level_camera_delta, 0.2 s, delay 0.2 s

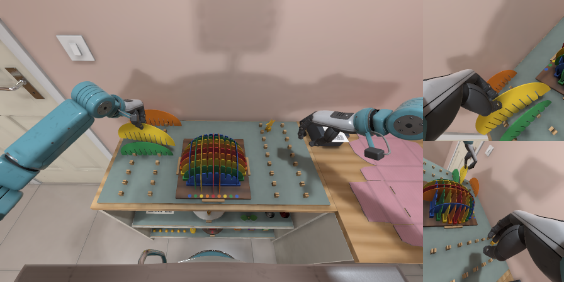R 298 410 328, -9 99 11, -63 -14 77, 20, tips 15 30 124, 21 64 125, 4 64 125. L -258 459 435, 0 100 0, -11 0 -99, 0, tips 15 -38 124, 21 -50 126, 4 -52 125. Base. Head 0 52. Camera 625, 0 79 61, 100 0 0

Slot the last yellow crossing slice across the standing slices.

R500500500500500500501t500500500i500500500m500500500 L563456510501533497500t501490497i499508497m500504498 E499500
